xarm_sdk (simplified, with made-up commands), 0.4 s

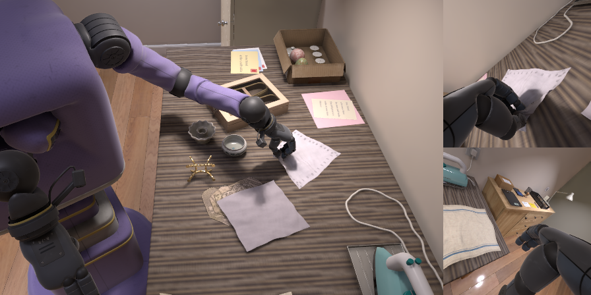R 552 15 284, 0 0 -100, 100 0 0, 83, tips 17 -11 104, 26 92 107, 7 92 107. L 353 619 37, -2 -3 -100, -34 -94 3, 0, tips 18 -35 104, 26 -51 106, 7 -51 106. Camera 867 75 841, -57 37 -73, 55 84 0
right.set_servo_cartesian([552.3, 15.1, 284.1, -179.9, 0.1, 90.0])
right.set_gripper_position(850)
right.move_thumb(16.7, -10.8, 104.2)
right.move_index(26.3, 91.7, 106.6)
right.move_middle(7.2, 91.7, 106.6)
left.set_servo_cartesian([352.9, 619.1, 37.1, 178.1, 0.4, -20.2])
left.set_gripper_position(0)
left.move_thumb(17.8, -35.4, 103.6)
left.move_index(26.3, -50.6, 105.8)
left.move_middle(7.2, -50.6, 105.9)

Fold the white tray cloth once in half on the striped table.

right.set_servo_cartesian([552.3, 15.2, 283.8, -179.9, 0.1, 90.0])
left.set_servo_cartesian([355.5, 622.3, 40.6, 178.1, 0.5, -18.2])
left.move_thumb(19.8, -57.1, 92.7)
left.move_index(26.3, -32.9, 96.5)
left.move_middle(7.2, -40.8, 101.7)
